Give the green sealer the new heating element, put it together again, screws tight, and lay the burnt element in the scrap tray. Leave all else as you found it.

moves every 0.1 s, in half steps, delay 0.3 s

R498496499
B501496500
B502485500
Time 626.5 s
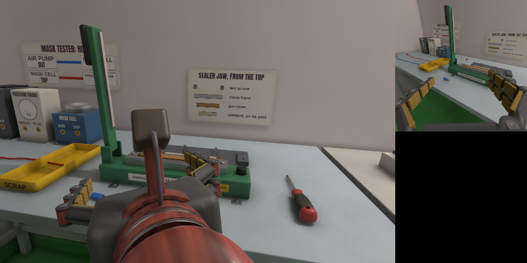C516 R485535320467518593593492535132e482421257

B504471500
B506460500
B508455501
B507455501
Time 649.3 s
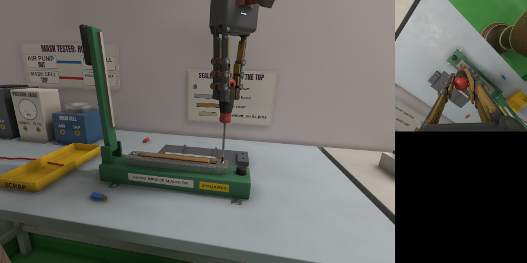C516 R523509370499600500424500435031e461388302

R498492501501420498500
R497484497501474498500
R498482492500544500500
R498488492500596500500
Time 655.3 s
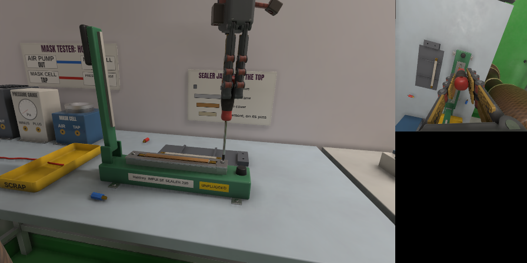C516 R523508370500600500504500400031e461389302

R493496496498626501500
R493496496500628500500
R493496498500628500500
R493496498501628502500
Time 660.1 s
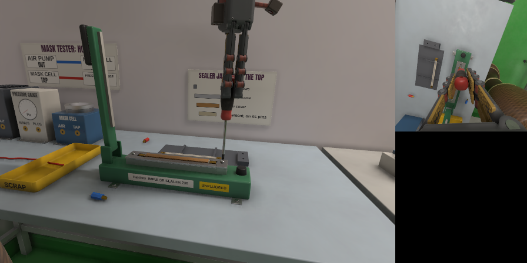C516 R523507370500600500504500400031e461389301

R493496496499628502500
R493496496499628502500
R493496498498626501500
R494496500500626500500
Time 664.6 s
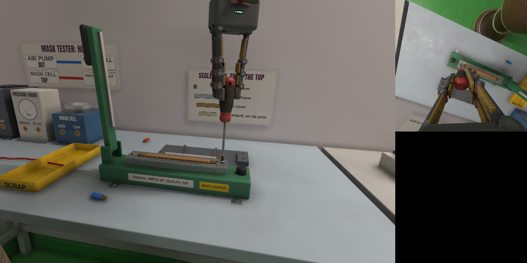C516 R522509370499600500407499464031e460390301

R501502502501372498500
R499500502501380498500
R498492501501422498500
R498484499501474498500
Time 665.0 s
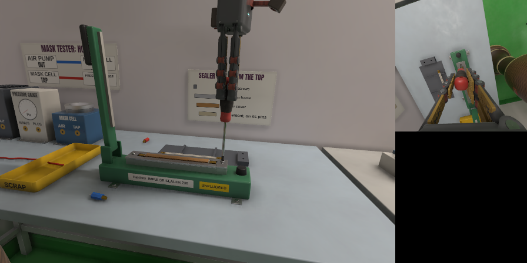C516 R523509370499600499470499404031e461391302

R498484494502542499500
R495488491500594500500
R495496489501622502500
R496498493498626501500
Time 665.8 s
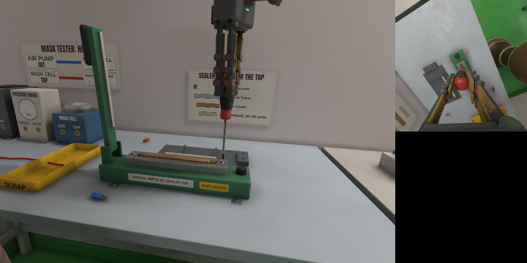C516 R523507369500600500434499425031e460390301

R493496498500628500500
R492494500500626500500
R492496502500626500500
R494496502501626502500
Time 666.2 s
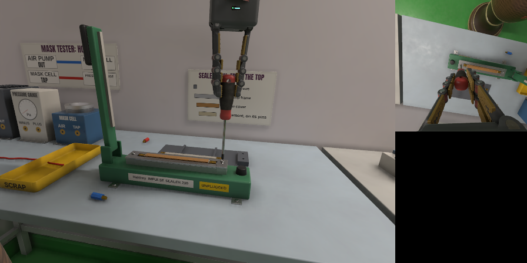C516 R522508369499600500400499505031e460389300

R494496502501628502500
R497496503501628502500
R497496503500628500500
R499496502500626500500
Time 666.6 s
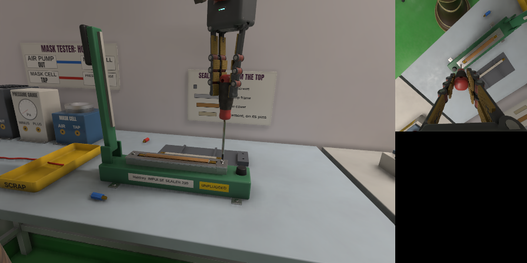C516 R521508370499600500441500581031e459389301

R499496502500626500500
R501496502501628502500
R501496502501628502500
R502496501501626502500
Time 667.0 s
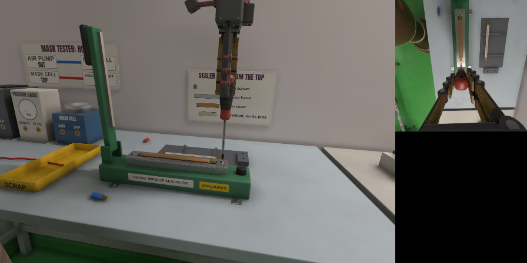C516 R521508371500600500527500596031e459390301

R502496499500626500500
R504498499498620501500
R501504498500578500500
R499510498500524500500
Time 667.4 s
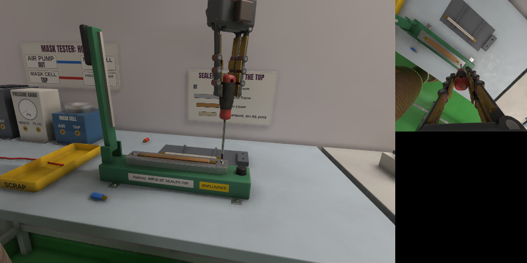C516 R522508372499600500592501539031e460390302

R495508497500456500500
R493502498502404499500
R491502497502378499500
R492502494502372499500
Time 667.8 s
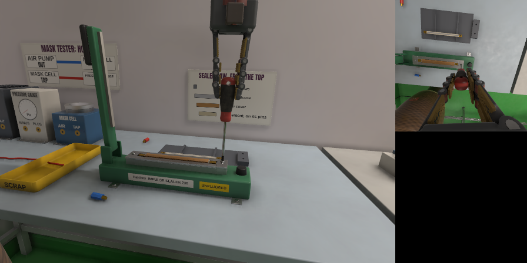C516 R522509372499600500600501499031e461391302

R492502494502370499500
R494502493500370500500
R494502493500370500500
R495502491502372499500
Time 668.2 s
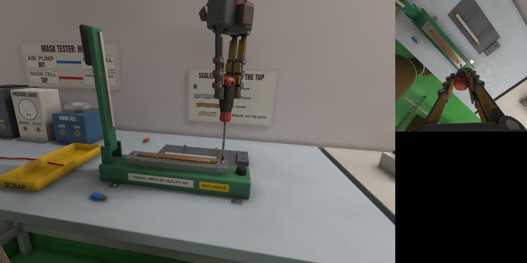C516 R521509372500600500568500573031e460391302

R497502490502372499500
R499502490502370499500
R500502492499370498500
R500502494499372498500
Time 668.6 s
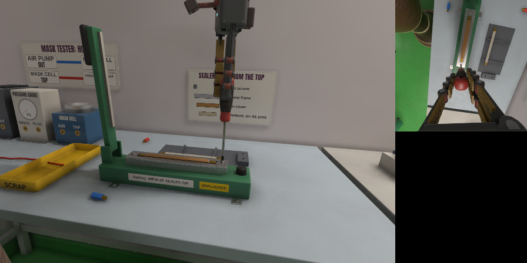C516 R521509371500600500486500599031e460390302

R502502493499372498500
R503502495499370498500
R503502495501370498500
R503502497501370498500
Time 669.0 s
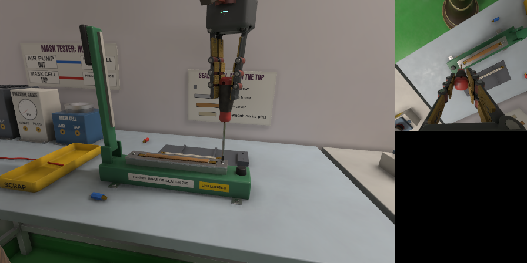C516 R521509370500600500414500551031e460390301

R503502497501372498500
R504502499499372498500
R502502501501370498500
R501502502501370498500
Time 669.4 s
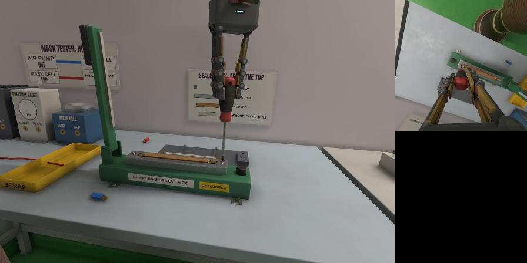C516 R522509369499600500407499464031e460390301

R501502502501370498500
R499502502501380498500
R498502501501420498500
hold
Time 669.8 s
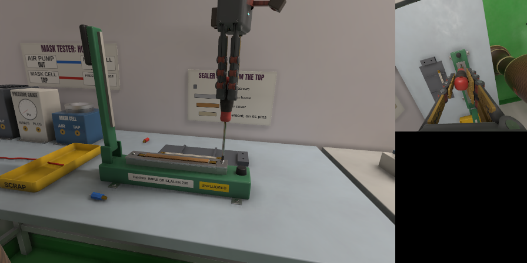C516 R523509370499600500470499405031e461391302

hold
hold
R499492496
R499484496502506499500
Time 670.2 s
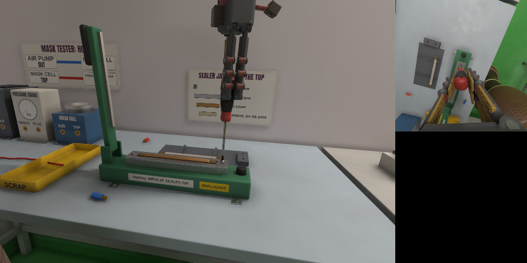C516 R523509371499600499516499401031e461391302

R498484494500548500500
R495488491500596500500
R495494491500622500500
R494496493500626500500
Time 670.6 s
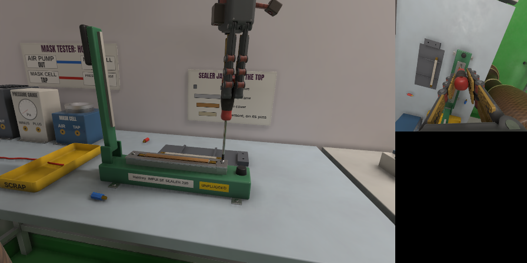C516 R524507371500600500511500401031e461391302

R494498493499626502500
R494498495499626502500
R494496495501628502500
R493496496500628500500
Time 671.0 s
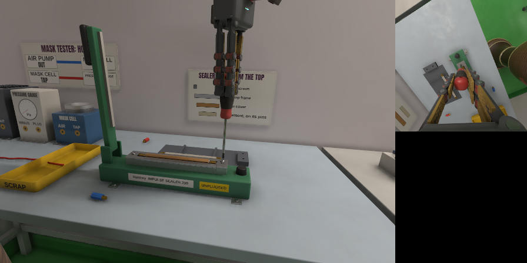C516 R523507370500600500434500425031e460390300

R491496497500626500500
R491496498499626502500
R492496502501628502500
R495496504501628502500
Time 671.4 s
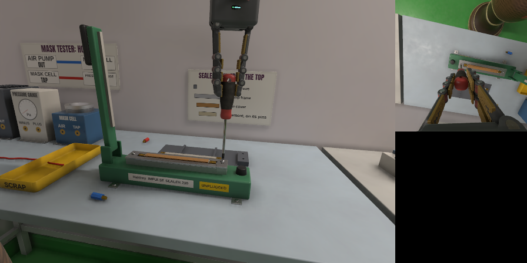C516 R522507369500600500400500505031e459390300

R494496502500626500500
R496496501498626501500
R497496503500628500500
R497498505501628502500
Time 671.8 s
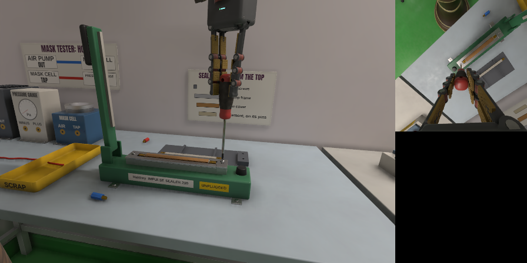C516 R521507370499600500442500581031e459390300

R499496502501628502500
R501496502501626502500
R502494501500626500500
R502496501500626500500
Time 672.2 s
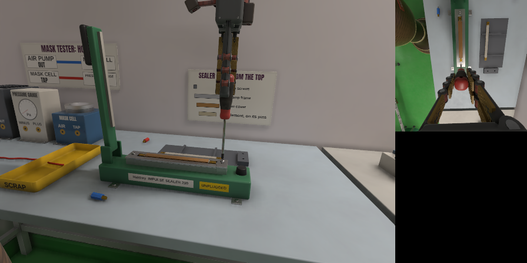C516 R521507371499600500527500596031e459390301

R502496499500628500500
R504498499500620500500
R501504498500578500500
R499510498500524500500
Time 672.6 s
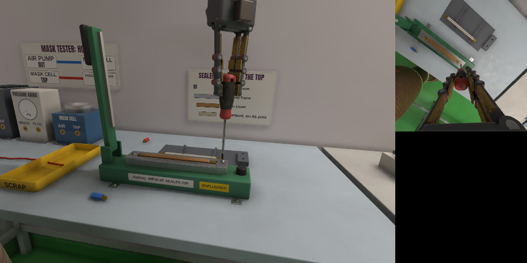C516 R522507372499600500592501539031e460390302

R495508497500458500500
R493504498500408500500
R493502496501382498500
R492502494502376499500
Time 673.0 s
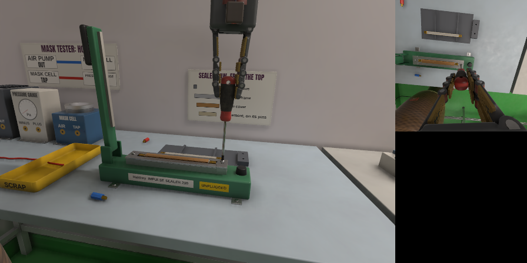C516 R522508372500600500600500498031e460391302

R494502493502376499500
R494502493500376500500
R494502493499376498500
R496502493499376498500
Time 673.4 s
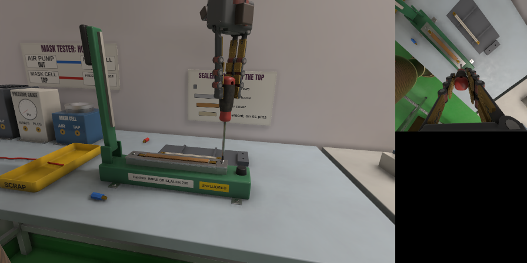C516 R521509371500600500571500571031e460391302

R498502492500376500500
R500502492500376500500
R500502492502376499500
R500502492501376498500
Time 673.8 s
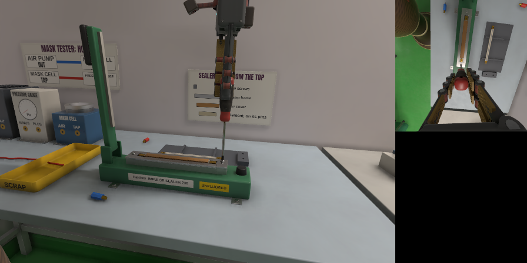C516 R521509371500600500492500600031e459390301

R500502494501378498500
R503502495499378498500
R503502495499376498500
R503502495499376498500
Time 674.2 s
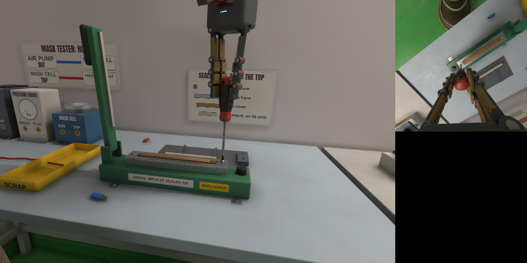C516 R521509370500600500419500559031e459390301

R503502497501376498500
R503502497501376498500
R502502499499376498500
R502502501499376498500
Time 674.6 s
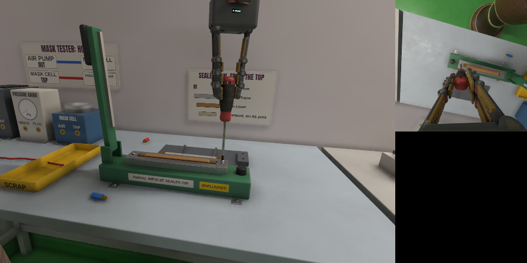C516 R522509369499600500402499478031e460390301

R501502502499376498500
R501502502501376498500
R498502501501376498500
R498502501501384498500
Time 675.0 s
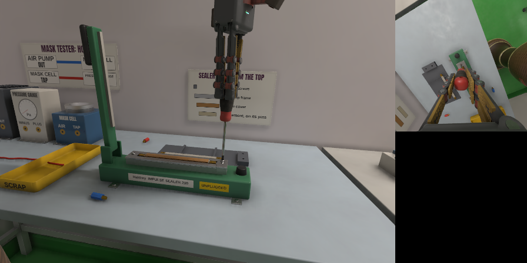C516 R523509370499600500453499412031e461391301

R498502501501424498500
R498502499
Re505498509
R497502497502498499500
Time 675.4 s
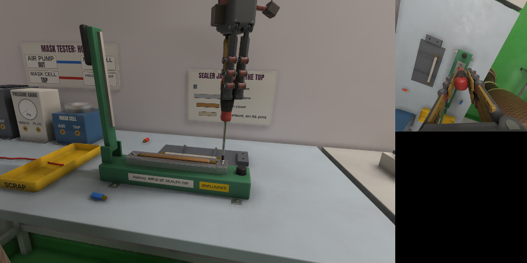C516 R523509371500600500532500405031e461391302

hold
hold
R498488499
R497476497500506500500
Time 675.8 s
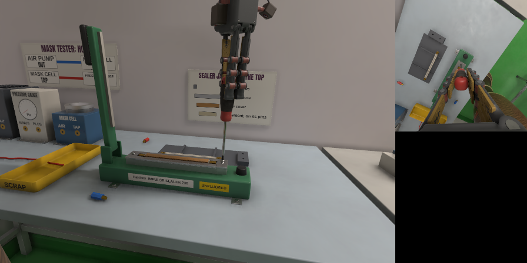C516 R523509371500600500537500407031e461391302

R494472495500546500500
R488480495501590502500
R478490496501614502500
R470492498499620502500
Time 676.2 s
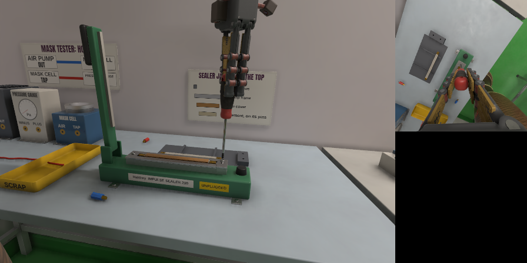C516 R523506371500600500533500406031e460390301

R461494501499620502500
R453494504499620502500
R445494504499620502500
R439492506497620505500
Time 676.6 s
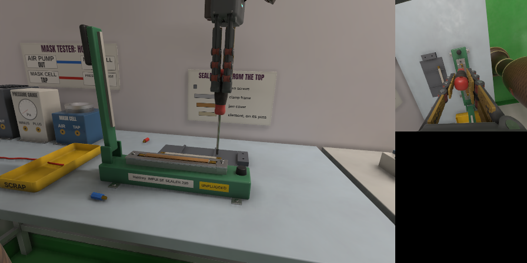C516 R519505371499600500456500410031e458389300

R435494507497620505500
R432496510497620505500
R430498510497620505500
R426498512497620505500
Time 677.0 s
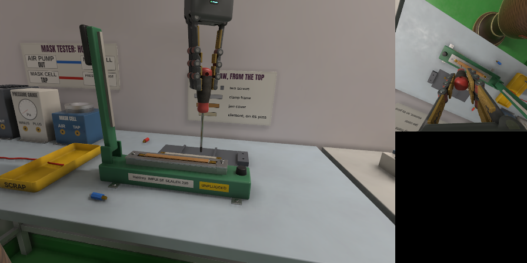C516 R508504372498600500404498473031e453387298

R427498514497620505500
R429498513497620505500
R431498512495620506500
R433498514495620506500
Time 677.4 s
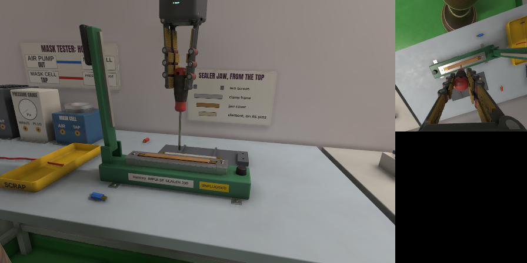C516 R494505375497600500416497554031e448385297

R437500513493620506500
R441502511493620506500
R449502511493620504500
R455502509493620504500
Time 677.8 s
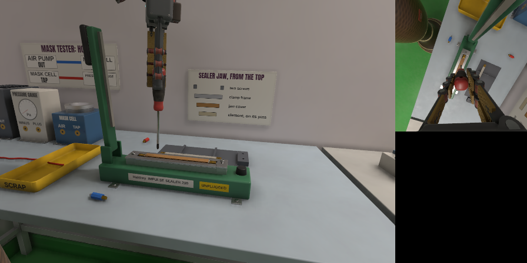C516 R480505379495600501485499599031e443384296

R462502507493620504500
R471502507493620504500
R482500503492620502500
R490500501492612502500
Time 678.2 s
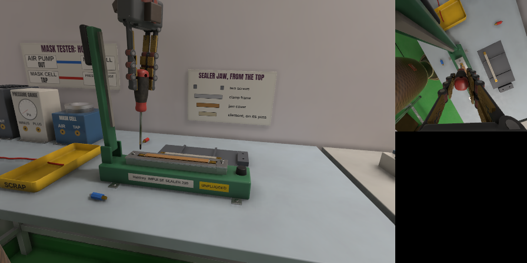C516 R470506381493600500564504577031e440384297

R496500499496572501500
R498498499498530501500
hold
hold
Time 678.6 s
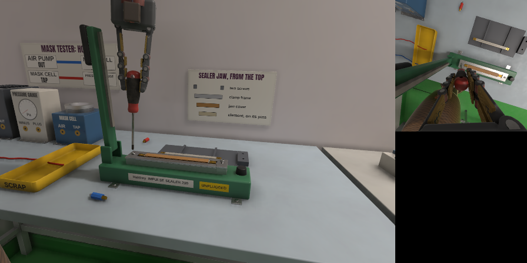C516 R467507382493600501599507507031e439384297

hold
R502500499
R504504501
R504502501
hold
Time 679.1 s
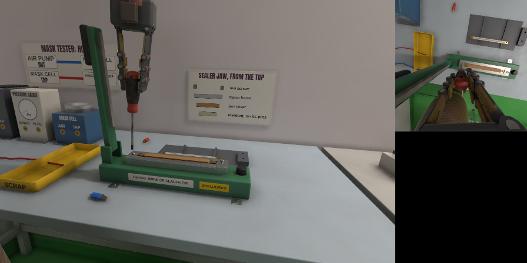C516 R466507382493600501600507502031e439384298

R499496498
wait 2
R499500496
R497504497
R497508497
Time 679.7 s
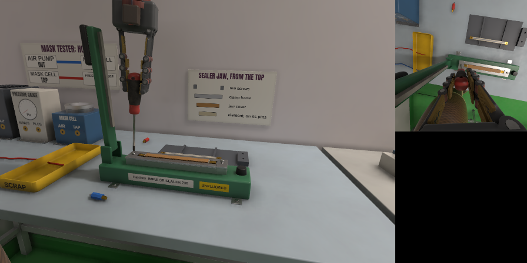C516 R467508383493600501600507502031e440385299

R499510498
hold
R499504498
hold
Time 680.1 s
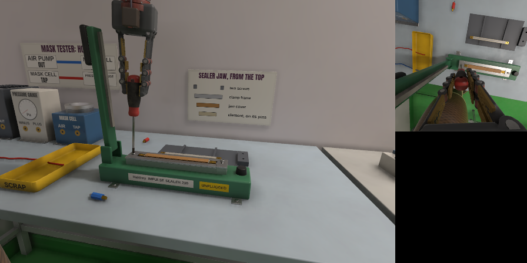C516 R467510383493600501600507502031e440385299

hold
R497504497504454499500
R494504495508406498500
R492504494510380497500
R492504494510378497500
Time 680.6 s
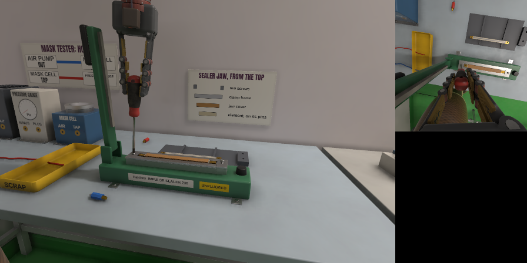C516 R467510383493600500600507502031e440385300

R493502492510376497500
R495502491510376499500
R497502490508378500500
R498502492508378498500
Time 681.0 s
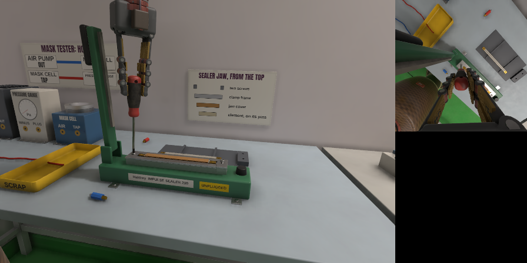C516 R466510383494600501573504568031e439385299

R500502492508378498500
R499502490508376498500
R502502491508376498500
R502502491508378498500
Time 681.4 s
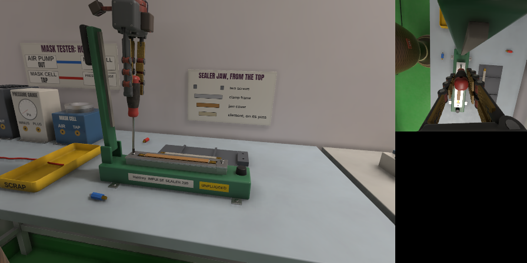C516 R465510381494600501496499600031e439385298

R504504493508378498500
R504504493508378498500
R505504494508376498500
R505504494508376498500
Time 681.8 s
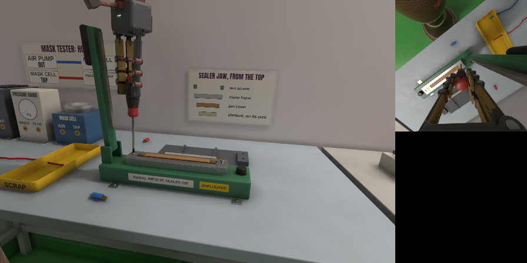C516 R466510380494600502422494562031e438385297

R505504496508378498500
R506504498510378497500
R504502499509378495500
R502502501509378495500
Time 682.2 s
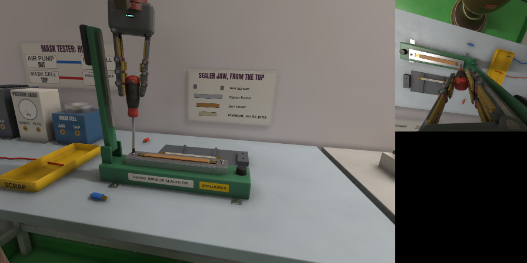C516 R467510380493600502402494480031e439385296

R502502501509378495500
R502502501510376497500
R501502502510376497500
R499502502510386497500
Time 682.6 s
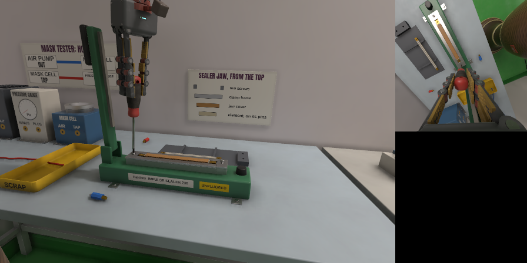C516 R468510380493600502450498413031e439385296

R498494501505426496500
R499486498502476499500
R500484494498542501500
R500488492494594502500
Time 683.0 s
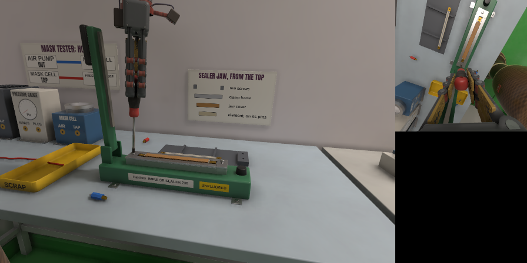C516 R468510381492600502532504405031e440386297

R499494490492622502500
R498496492490626503500
R496498495490626503500
R494498495490626503500
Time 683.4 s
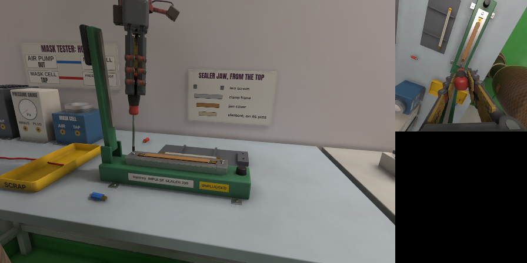C516 R468508381493600502513503401031e439385296

R493496496490626503500
R492496494491626505500
R493496496493626504500
R493496498492628502500
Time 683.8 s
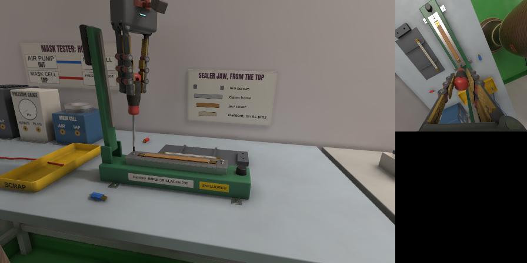C516 R468508380494600502431497427031e439385295

R494496500490628503500
R494498502490626503500
R495498504490626503500
R497496503492626502500
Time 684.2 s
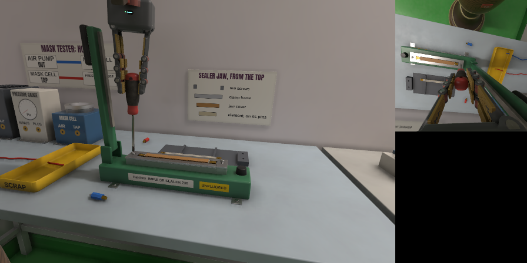C516 R466508380494600502401494508031e438384295

R499496502493628504500
R499496502493628504500
R501496504490626503500
R502496506490626503500
